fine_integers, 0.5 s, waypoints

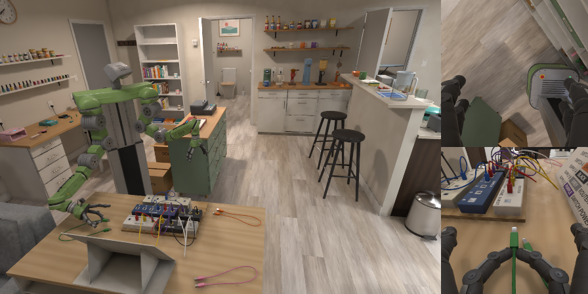R 499 -343 853, 57 70 -43, 77 -63 -1, 126, tips 18 -84 142, 18 82 143, -18 8 143, -18 -10 145. L 363 384 942, 0 0 -100, 0 -100 0, 126, tips 18 74 147, 18 -74 147, -18 -74 147, -18 74 147. Base. Camera 1777 -419 1775, -73 53 -43, 60 80 -4
49907,-34286,85295,-21057,-9889,-13169,12610,1823,-8354,14213,1842,8191,14303,-1842,840,14286,-1842,-982,14523,36324,38396,94205,-31404,8,41,12610,1842,7400,14658,1842,-7408,14653,-1842,-7408,14653,-1842,7407,14654,0,0,0

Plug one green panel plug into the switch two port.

49784,-37178,97241,-24240,-7841,-12372,12569,1816,-8290,14264,1842,8212,14293,-1842,-457,13572,-1842,423,13859,36244,38558,94128,-31417,14,6,12610,1842,7401,14657,1842,-7409,14653,-1842,-7409,14653,-1842,7408,14653,26,21,1
